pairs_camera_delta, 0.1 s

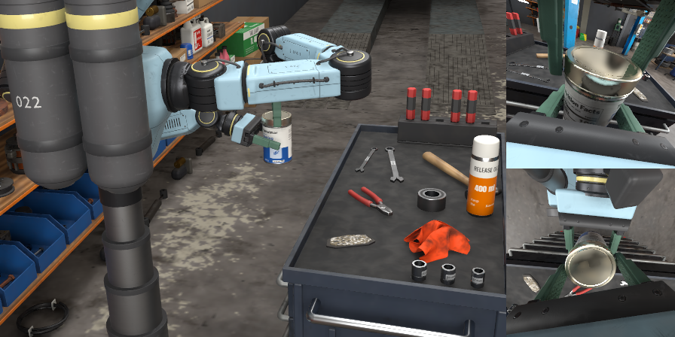R 63 -139 1849, 4 93 38, -1 -38 93, 84. L 73 -78 1872, 93 31 -19, -30 38 -87, 77. Camera 1709, -4 -92 -39

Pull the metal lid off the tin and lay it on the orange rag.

R: position x=+0 y=-7 z=-2 rotation rx=+0.2 ry=+0.1 rz=-0.1 grip=-10 | L: position x=+0 y=+0 z=-1 rotation rx=-0.1 ry=+0.1 rz=+0.0 grip=-10
